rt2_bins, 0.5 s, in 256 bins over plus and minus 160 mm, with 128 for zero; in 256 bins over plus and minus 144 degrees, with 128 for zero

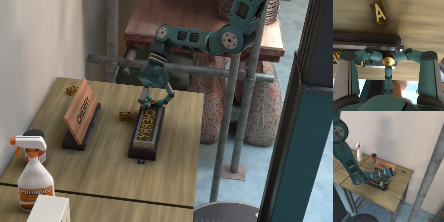R 376 -90 805, 0 0 -100, -45 -89 0, 32, tips 0 -24 136, 21 12 136, -21 12 137. Camera 227 1406 1791, 5 -83 -56, -99 -11 6

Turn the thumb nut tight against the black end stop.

0 128 128 128 128 128 125 242 128 133 127 122 124 127 134 125 127
